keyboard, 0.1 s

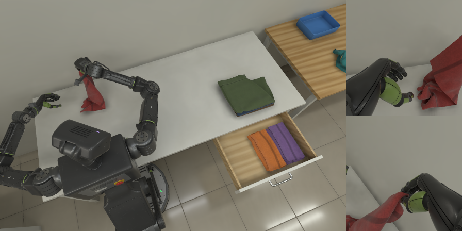R -541 975 749, -30 92 26, -67 -40 62, 0, tips 14 50 120, 23 58 126, 3 57 125, -13 51 121, -28 53 109. L -724 1107 628, 63 71 31, 36 9 -93, 41, tips 15 -19 125, 21 -75 126, 4 -75 125, -12 -76 121, -28 -78 110. Base. Camera 2066, -2 90 43, 100 2 0

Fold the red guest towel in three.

R> d4 r12 e2 L> d4 s1 i1 l2
